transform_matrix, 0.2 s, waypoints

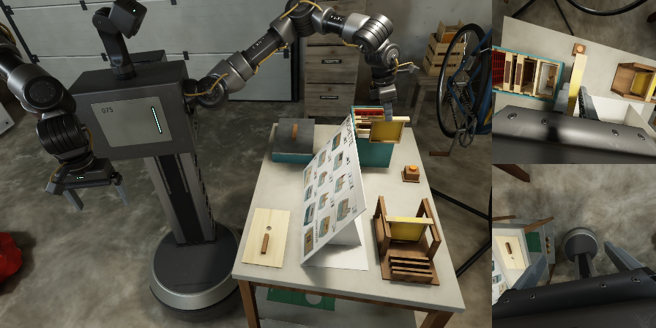R 457 -10 310, 0 0 -100, 0 -100 0, 110. L 141 826 260, 6 24 -97, 97 -23 0, 19. Base. Camera 1011 381 846, -77 -3 -64, 4 99 -10
right matrix: 1.000 0.000 -0.001 0.457 0.000 -1.000 0.000 -0.010 -0.001 0.000 -1.000 0.310; gripper: 0.110
left matrix: 0.227 0.972 0.057 0.141 0.942 -0.234 0.240 0.826 0.246 -0.001 -0.969 0.260; gripper: 0.019
base: 0.000 0.000 0.000

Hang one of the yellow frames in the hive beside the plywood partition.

right matrix: 1.000 0.000 0.000 0.457 0.000 -1.000 0.000 -0.010 0.000 0.000 -1.000 0.310
left matrix: 0.224 0.973 0.048 0.084 0.945 -0.229 0.236 0.831 0.240 -0.007 -0.971 0.262; gripper: 0.000
